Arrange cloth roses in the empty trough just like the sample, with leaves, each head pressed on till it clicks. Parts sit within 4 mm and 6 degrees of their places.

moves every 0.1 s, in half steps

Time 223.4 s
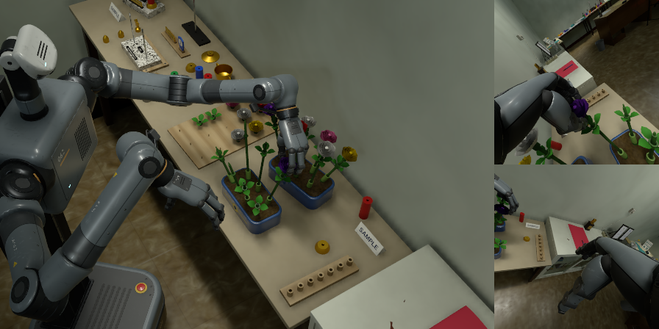C549 R472767449500600500598500480096t517487622i529606623m506607625r482607621e399762393 L531814526495598483456513589039t516481624i526426625m506425625r486457556e450803590

L500498498i500499500m500499500
L500498500t500501500i500498500m500498500
Lt500501500i500498500m500498500
L500494500t500502500i500497500m500498500
L500482502t500507499i501491499m500492499r500502504
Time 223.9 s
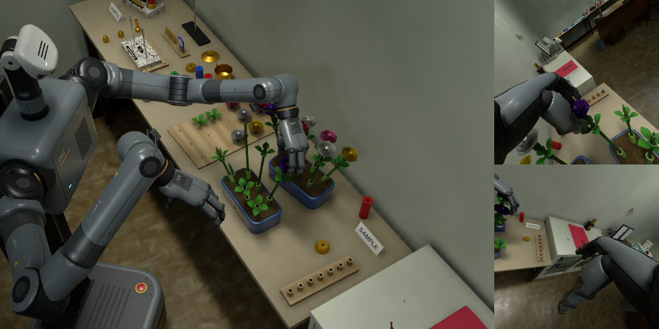C549 R472767449500600500598500480096t517487622i529606623m506607625r482607621e399762393 L531813526494598483456512589046t516485624i526423625m506422625r486457556e451802590

L503466506t501507500r500503506
L503456508t501505500i500495500m500495500r500502507
L503450508t500501500i500499500m500499500r500501506
L503440506
L503432506
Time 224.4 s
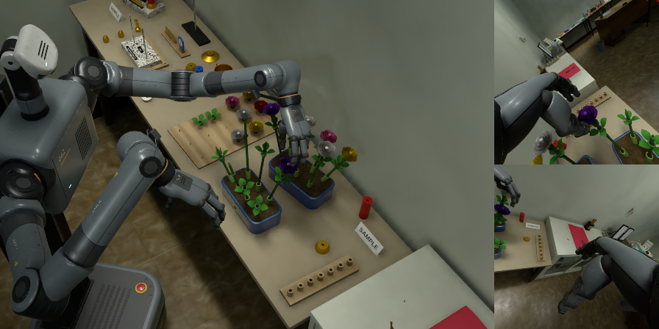C549 R472767449500600500598500481096t517487622i529606623m506607625r482607621e399762393 L532803527494598483456512589059t517491623i527416625m506415625r487460565e453797590

L500440504r500500501
L500454502r500500501
L500476500
L500492500
hold
hold
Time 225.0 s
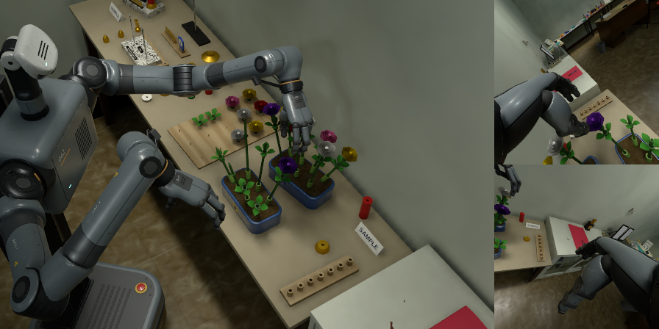C549 R472767449500600500598500480096t517487622i529606623m506607625r482607621e399762393 L532791528494598483456512589058t516491623i527416625m506416624r487460567e456791589

Lt500501500i500499500m500501500
Lt500505501i500494501m500511498
Lt500513501i501486501m500532480
Lt501518499i502482499m500537462
Lt501517498i502486498m500527457
Lm500510474
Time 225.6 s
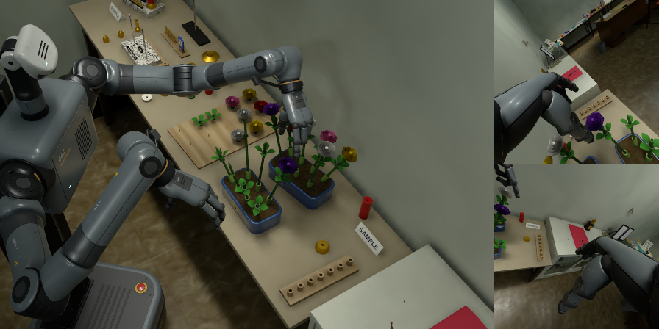C549 R472767449500600500598500480096t517487622i529606623m506607625r482607621e399762393 L532791528494598483456512589066t517508623i529398624m506454589r487460567e456791589

Lm500503490
Lm500500495
hold
hold
Lm500500499
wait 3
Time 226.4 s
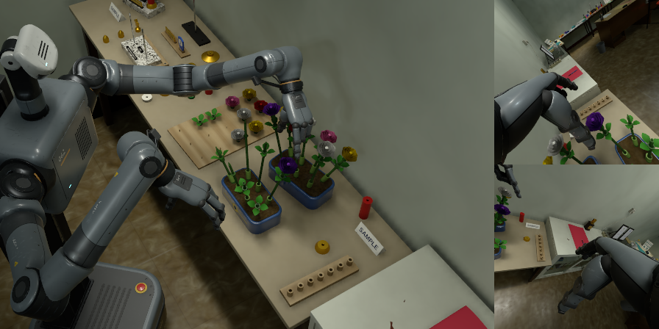C549 R472767449500600500598500480096t517487622i529606623m506607625r482607621e399762393 L532791528494598483456512589071t517513622i529395624m506456575r487460567e456791589

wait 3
L496500504t500496502i500502501
L485506524t500490502i499510501
L471512550t500486501i499516501
L456518573t500488500
L448522588t499489500i499511500
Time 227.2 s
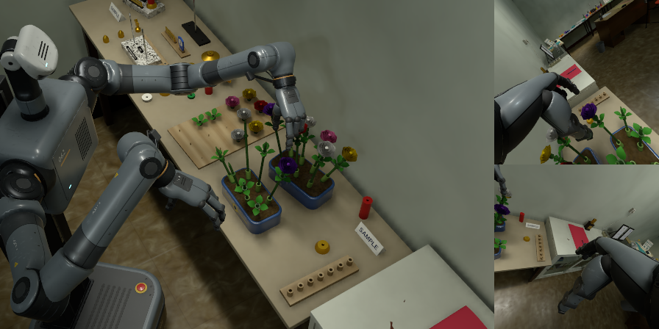C549 R472767449500600500598500480096t517487622i529606623m506607625r482607621e399762393 L527794537494598483456512589050t517499624i528410625m506456575r487460567e451796597

L444524595t499488500i499510500
L444524593500500502500t500492500m500500499
L444526591500498502500t500499500i500501500
L444528591502494502500t500501500i500501500
L444530593504492502500t500491500i499510499m500500499r500500499
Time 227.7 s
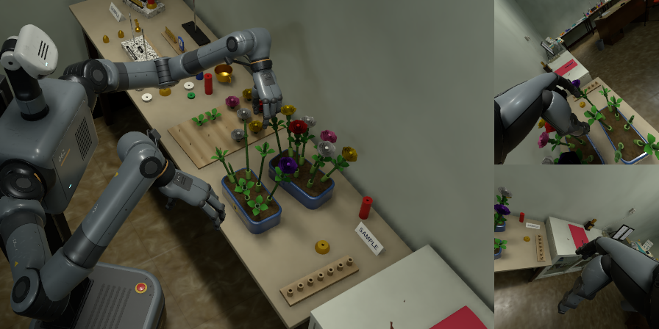C549 R472767449500600500598500481096t517487622i529606623m506607625r482607621e399762393 L513800560495598483454513588037t517490624i527418625m506456575r487460567e434805614

L444530593506492499500t500499500i500502500m500500501r500500501
L446532593506492499500t500497500i500503500r500500501
L448536590504492502500t500502500i500496500m500500501r500500501
L450542588504492502500
L454548588504492502500
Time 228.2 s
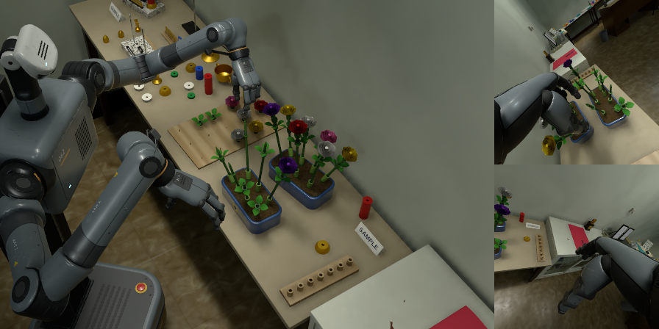C549 R472767449500600500598500480096t517487622i529606623m506607625r482607621e399762393 L498810587497599487447509584032t517487624i526421625m506456575r487460567e413810624

L457556585506492501500
L461562583506492501500
L465568578506492499500
L468574574504492500500
L468578572504492500500
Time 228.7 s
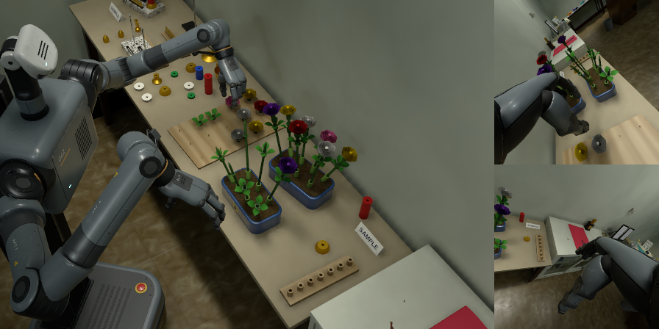C549 R472767449500600500598500480096t517487622i529606623m506607625r482607621e399762393 L488828609498600491440506580033t517488624i527420625m506456575r487460567e396816626

L470578572506492499500
L470576572506490499500
L470576570506490499500
L470578572506492501500
L470576572506492499500
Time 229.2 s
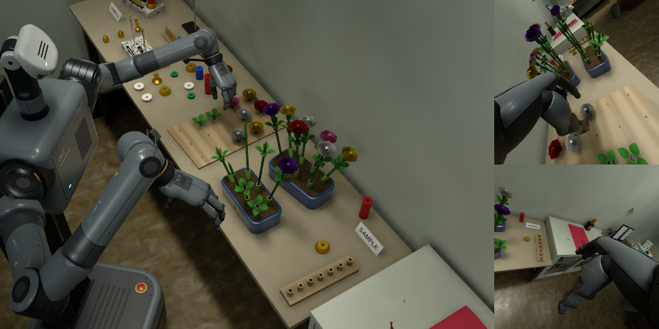C549 R472767449500600500598500480096t517487622i529606623m506607625r482607621e399762393 L480849629499600496434503575033t517488624i527420625m506456575r487460567e385820624

L470576572504492500500
L472576570504492500500
L473568563506492499500
L478558551506492499500
L487544530
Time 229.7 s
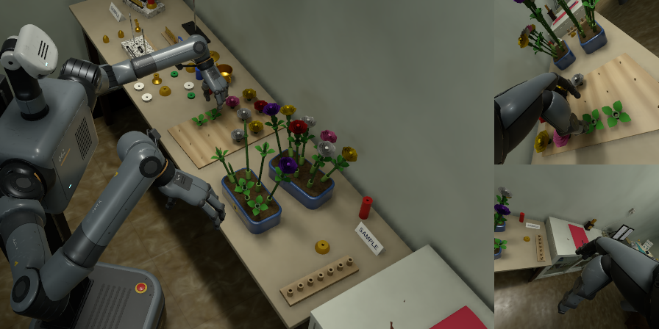C549 R472767449500600500598500480096t517487622i529606623m506607625r482607621e399762393 L473868647500600499428501570033t517488624i527420625m506456575r487460567e382821623

L495534513
L498518502
hold
hold
hold
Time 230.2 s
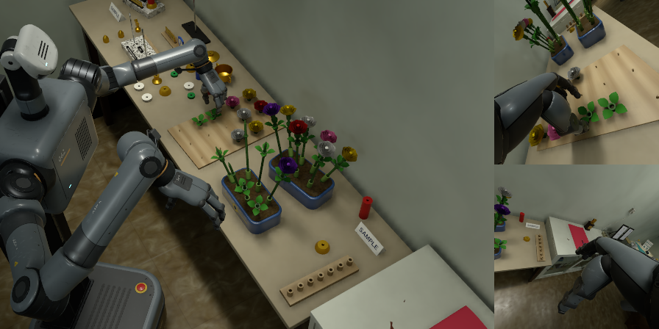C549 R472767449500600500598500480096t517487622i529606623m506607625r482607621e399762393 L472873649500600500428500570033t517488624i527420625m506456575r487460567e382822622

hold
L502516502
L502532502
L502538500
L500538500
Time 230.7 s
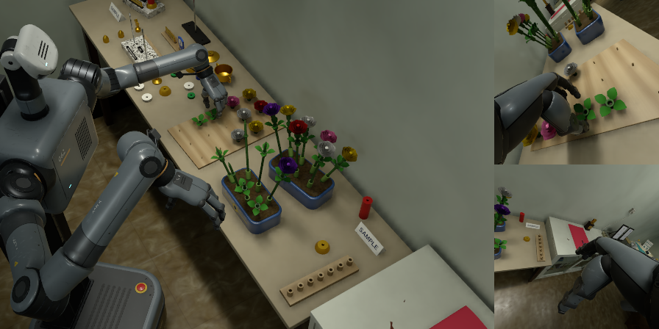C549 R472767449500600500598500480096t517487622i529606623m506607625r482607621e399762393 L473879649500600500428500570033t517488624i527420625m506456575r487460567e384823621

L500536500
L500530500
L500518500
hold
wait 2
Lt500494500i499505500
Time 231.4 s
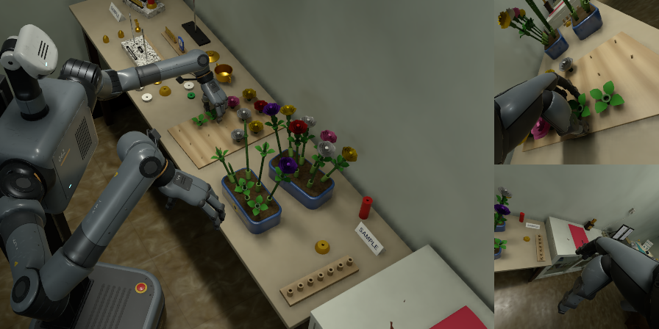C549 R472767449500600500598500480096t517487622i529606623m506607625r482607621e399762393 L473885649500600500428500570033t517488624i527420625m506456575r487460567e385824620

hold
hold
Lt500496500i499504500
Lt500496500i500504500
Lt500496500i500504500
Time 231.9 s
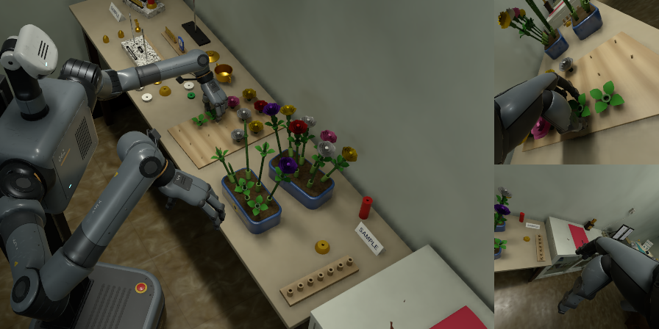C549 R472767449500600500598500480096t517487622i529606623m506607625r482607621e399762393 L473885649500600500428500569023t517481624i526427625m506456575r487460567e385824620

Lt500496500i500504500
Lt500496500i500504500
Lt500495500i500504500
Lt500495500i500504500
Lt500495500i500504500
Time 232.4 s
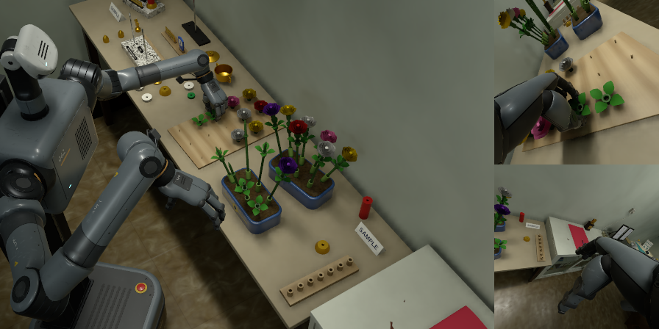C549 R472767449500600500598500480096t517487622i529606623m506607625r482607621e399762393 L473885649500600500428500569014t517475624i525432625m506456575r487460567e385824620

Lt501497499i500503499m500500499r500500499
Lt501494498i500506498m500500497r500500497
Lt501491497i499510497
Lm500500497r500500497
Lt501492498m500500497r500500497
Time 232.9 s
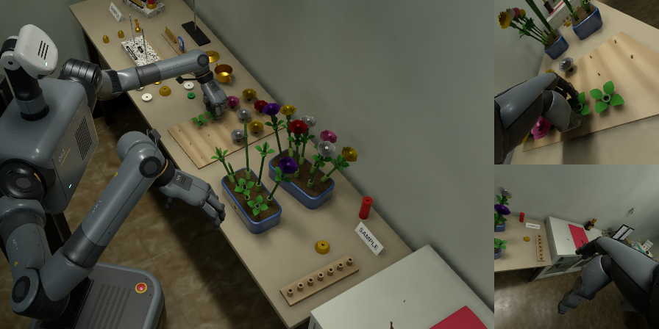C549 R472767449500600500598500480096t517487622i529606623m506607625r482607621e399762393 L473885649500600500428500569010t517472623i525435624m506456572r487460564e385824620

Lm500500497r500500497
Lm500500497r500500497
Lm500500497r500500497
L500490500
L500470498500502500500m500500497r500499497
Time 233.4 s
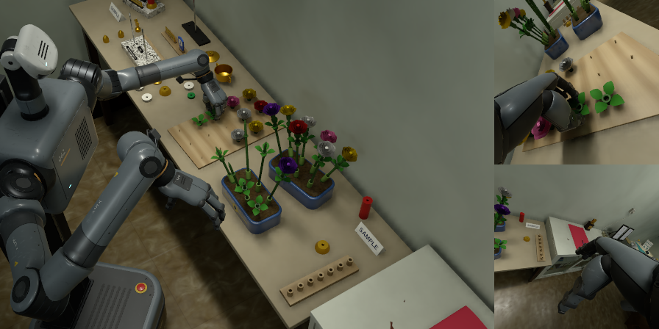C549 R472767449500600500598500480096t517487622i529606623m506607625r482607621e399762393 L473884649500600500428500569010t517472623i525435624m506456568r487460560e385824620

L499446490502510498500
L498424478502520496500m500500497
L499414460504528496500r500499499
L502418443504530496500
L502424429502530496500
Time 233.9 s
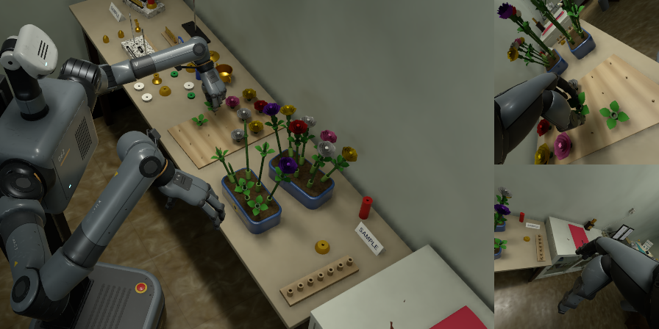C549 R472767449500600500598500480096t517487622i529606623m506607625r482607621e399762393 L473867643503600502440500580010t517471623i525435624m506456564r487458557e381821623

L501430423502530496500
L505436417504532496500
L506442413504532496500
L508446411502530496500
L512450408501530494500
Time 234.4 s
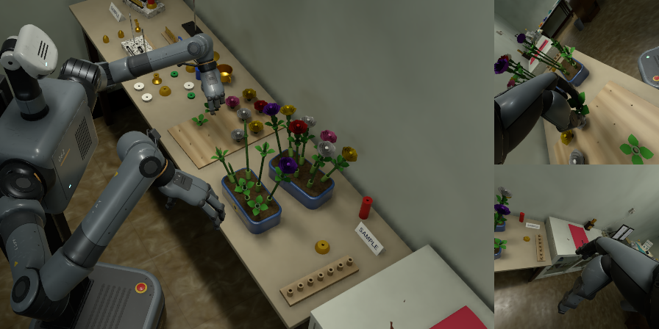C549 R472767449500600500598500480096t517487622i529606623m506607625r482607621e399762393 L474848618510599504468499595010t517471623i525435624m506456564r487458557e380819624

L516454408501532494500
L518458407504530496500
L520462407504530496500
L521464405501530494500
L521466405501530494500
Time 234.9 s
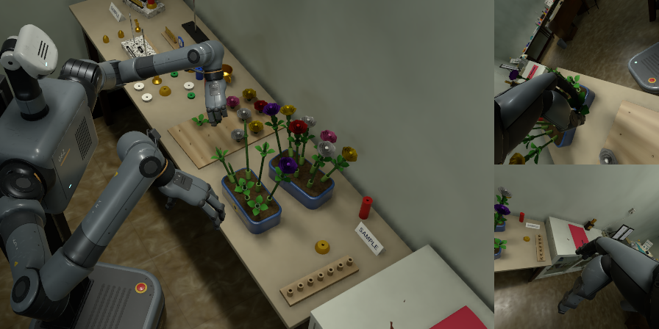C549 R472767449500600500598500480096t517487622i529606623m506607625r482607621e399762393 L479837593516599504496497600010t517471623i525435624m506456564r487458557e391818625

L521470403504530496500
L521472403504532496500
L521472403501532494500
L517472401501530494500e572498476
L513472400501530494500
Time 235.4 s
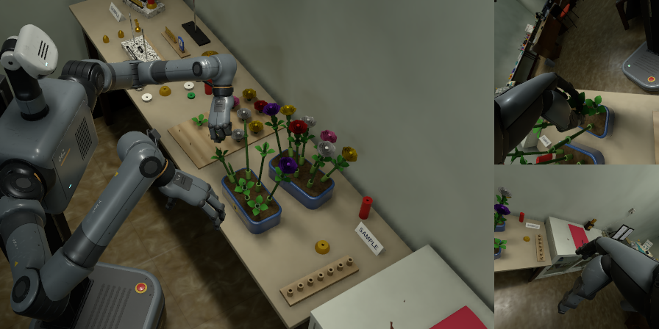C549 R472767449500600500598500480096t517487622i529606623m506607625r482607621e399762393 L484829566522598502525492597010t517471623i525435624m506456564r487458557e410815622

L508474407501528494500
L505476419502524496500
L503488441502516496500
L505506469500508498500
L503512492
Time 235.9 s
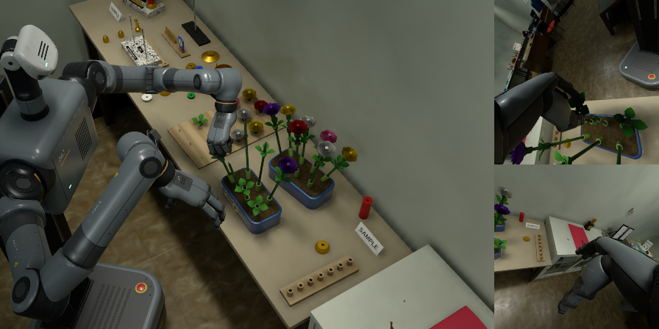C549 R472767449500600500598500480096t517487622i529606623m506607625r482607621e399762393 L486825547525597500542489590010t517471623i525435624m506456564r487458557e423814616

L502508500
hold
hold
hold
L507514505496500500500
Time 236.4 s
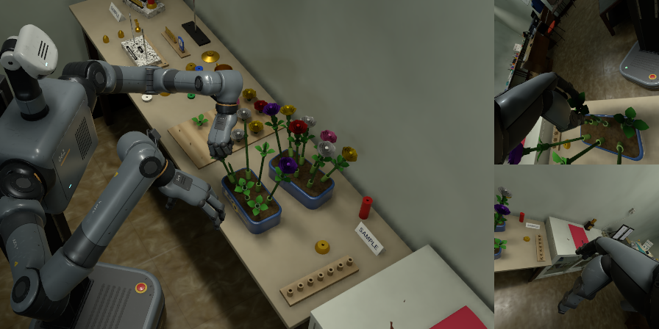C549 R472767449500600500598500480096t517487622i529606623m506607625r482607621e399762393 L486826547525597499542490590010t517471623i525435624m506456564r487458557e423814615

L513530509494502501500
L513536509494502501500
L511532505
L504518500
L500506498
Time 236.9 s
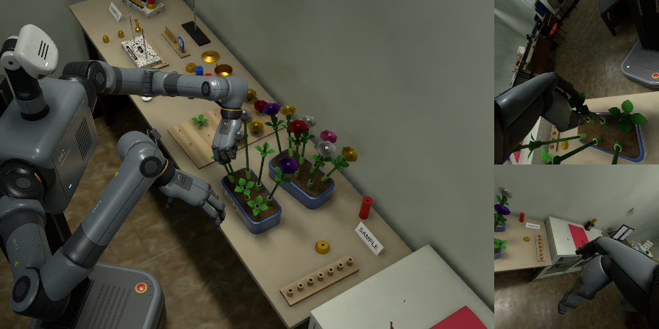C549 R473767449500600500598500480096t517487622i529606623m506607625r482607621e399762393 L489833549525597495543493590010t517471623i525435624m506456564r487458557e421816615

hold
hold
hold
L500504502
L502508500
L502510500
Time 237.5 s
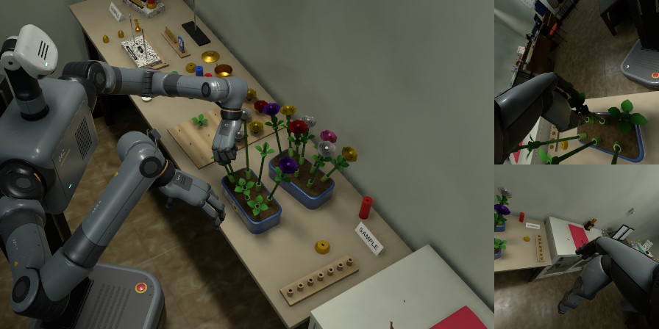C549 R472767449500600500598500480096t517487622i529606623m506607625r482607621e399762393 L489834548525597496543493590010t517471623i525435624m506456564r487458557e421817615

L502510500
L502512500
L504510500
L504510500
L504510500
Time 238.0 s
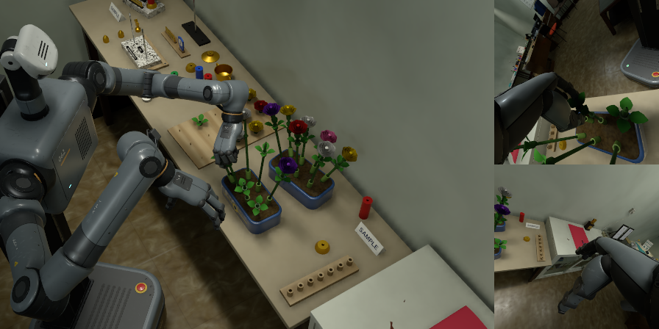C549 R472767449500600500598500480096t517487622i529606623m506607625r482607621e399762393 L490837548525597496543493590010t517471623i525435624m506456564r487458557e421817615

L502510502
L502510502
L502510500
L502510500500500498500
L504510500
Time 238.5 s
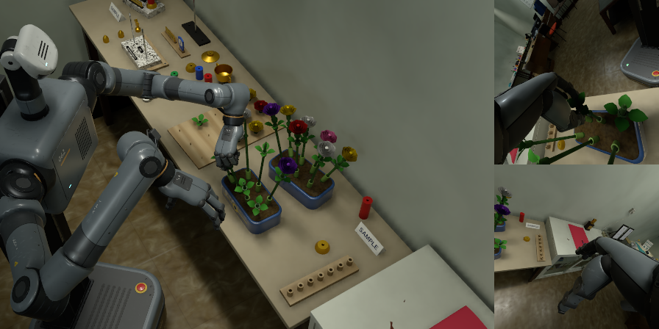C549 R472767449500600500598500480096t517487622i529606623m506607625r482607621e399762393 L490840548525597495543493590009t517471623i525435624m506456564r487458557e420818614

L504510500
L502510500
L502510500
L502510500
L502510500
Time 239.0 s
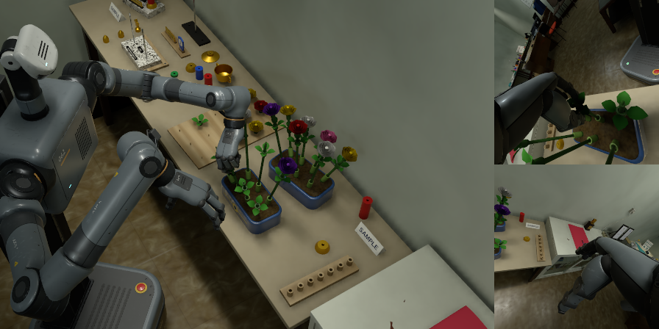C549 R472767449500600500598500480096t517487622i529606623m506607625r482607621e399762393 L491843548526597495543493590009t517471623i525435624m506456564r487458557e420818614

L502510500
L502510500
L502510500
L502510500
L502510500
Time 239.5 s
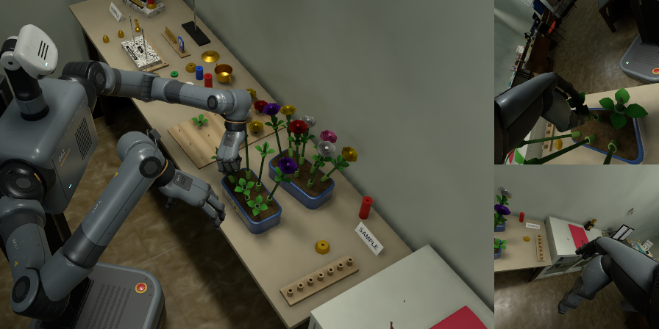C549 R472767449500600500598500480096t517487622i529606623m506607625r482607621e399762393 L492846548525597495543493590009t517471623i525435624m506456564r487458557e420819613

L502508500
L502508500
L502506500
L500504500
hold
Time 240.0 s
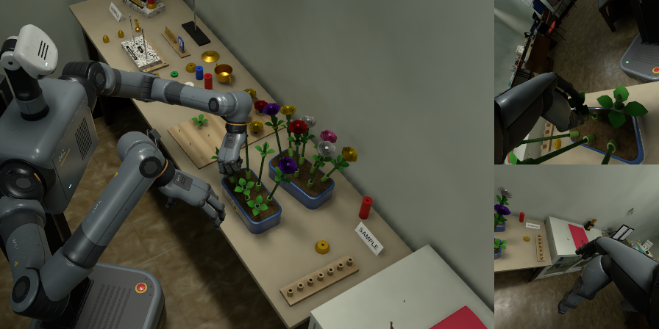C549 R472767449500600500598500480096t517487622i529606623m506607625r482607621e399762393 L493848548526597495543493590009t517471623i525435624m506456564r487458557e419819613

hold
hold
Lt501497500i500504499
Lt500501500i500501500
Li500499500
Lt500501500i500498500
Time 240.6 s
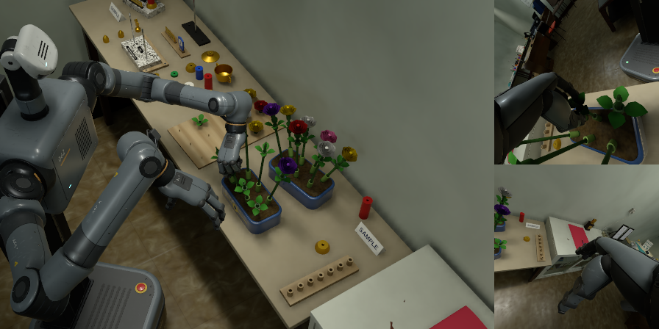C549 R472767449500600500598500480096t517487622i529606623m506607625r482607621e399762393 L492848548526597495543493590012t516473623i525435624m506456564r487458557e419819613

Lt500501500i500497500
Lt500503500i500497500
Lt500510500i501490500m500501504r500501504
Lt500513501i501489501m500500506r500502506
Li501491501m500499507r500502506
